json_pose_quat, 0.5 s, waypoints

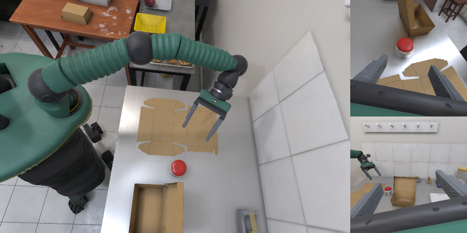R 353 -121 1287, 55 83 -7, 82 -53 23, 110. L 436 527 1053, 29 -71 -64, -93 -38 0, 86. Base. Camera 518 266 1679, -25 33 -91, 60 79 12
{"right": {"position": [0.353, -0.121, 1.287], "rotation": [0.248, -0.601, -0.418, -0.634], "gripper": 0.110}, "left": {"position": [0.436, 0.527, 1.053], "rotation": [0.238, 0.752, -0.505, 0.351], "gripper": 0.086}, "base": [0.000, 0.000, 0.000]}

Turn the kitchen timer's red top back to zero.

{"right": {"rotation": [0.248, -0.600, -0.418, -0.635]}, "left": {"position": [0.494, 0.428, 0.989], "rotation": [0.236, 0.751, -0.507, 0.352]}}
